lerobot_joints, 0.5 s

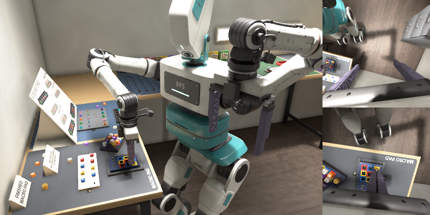R joints 108 17 -109 108 -77 73 -70, 383 -32 834, 1 0 -100, 41 91 0, 3. L joints 3 135 16 94 137 -101 14, 343 398 1126, 0 0 -100, 0 100 0, 128. Torso joints 267. Base. Camera 857 723 1492, -58 -69 -43, -76 65 -1
{"right_j1.pos": 108.1, "right_j2.pos": 17.4, "right_j3.pos": -109.0, "right_j4.pos": 107.6, "right_j5.pos": -77.3, "right_j6.pos": 72.7, "right_j7.pos": -70.4, "right_grip.pos": 2, "left_j1.pos": 3.1, "left_j2.pos": 134.8, "left_j3.pos": 15.7, "left_j4.pos": 94.4, "left_j5.pos": 137.1, "left_j6.pos": -100.9, "left_j7.pos": 14.4, "left_grip.pos": 100, "t1.pos": 266.6, "forward.pos": 0.0, "left.pos": 0.0, "turn_left.pos": 0.0}

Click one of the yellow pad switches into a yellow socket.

{"right_j1.pos": 108.1, "right_j2.pos": 17.4, "right_j3.pos": -109.0, "right_j4.pos": 107.6, "right_j5.pos": -77.3, "right_j6.pos": 72.7, "right_j7.pos": -70.4, "right_grip.pos": 14, "left_j1.pos": 3.0, "left_j2.pos": 134.7, "left_j3.pos": 15.7, "left_j4.pos": 94.4, "left_j5.pos": 137.1, "left_j6.pos": -100.8, "left_j7.pos": 14.4, "left_grip.pos": 100, "t1.pos": 266.8, "forward.pos": 0.0, "left.pos": 0.0, "turn_left.pos": 0.0}
